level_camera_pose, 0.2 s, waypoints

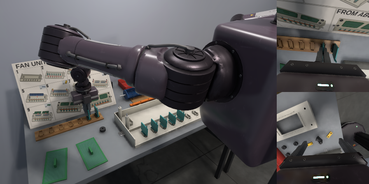R 457 439 892, 0 100 0, 29 0 -96, 110. L -236 531 707, 1 100 -1, 86 0 51, 3. Base. Camera 569, 0 51 86, 100 -1 0
R614610473500600500529500404110 L441633427501600499586500551003 B500500500

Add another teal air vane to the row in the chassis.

R614610473500600499530499405110 L441625427500600499587500550000
